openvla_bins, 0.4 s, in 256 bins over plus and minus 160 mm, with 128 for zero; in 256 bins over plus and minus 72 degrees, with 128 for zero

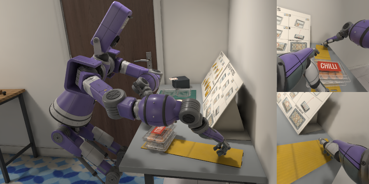R 267 237 882, -3 93 36, 98 -4 20, 0, tips 64 96 80, 23 80 105, 4 84 111, -13 78 106. L 81 136 1050, -13 89 -43, -96 0 29, 96, tips 14 36 107, 21 -129 107, 4 -130 108, -13 -131 105. Base. Camera 545, -9 -95 -30

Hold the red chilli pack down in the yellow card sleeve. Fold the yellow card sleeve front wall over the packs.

128 128 128 128 128 128 0 128 128 128 128 128 128 128 128 128 128 128 128 128 128 128 128 128 128 255 128 128 128 128 128 128 128 128 128 128 128 128 141 129 128
